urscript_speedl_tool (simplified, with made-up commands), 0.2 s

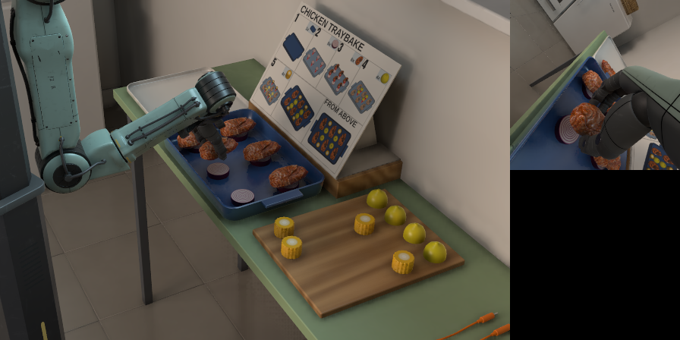R -73 967 1516, 30 94 17, -50 0 87, 50, tips 20 21 148, 31 91 150, 9 91 150, -13 52 68. Base. Camera 1900, 1 56 83, 100 -2 0

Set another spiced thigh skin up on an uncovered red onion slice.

speedl(in_tool([0.026, -0.005, 0.078, 0.00, 0.00, 0.00]), a=5)
rq_move(177)
set_thumb([0.000, 0.000, 0.000])
set_index([0.000, 0.000, 0.000])
set_middle([0.000, 0.000, 0.000])
set_ring([0.000, 0.000, 0.000])
set_base([0.000, 0.000, 0.00])
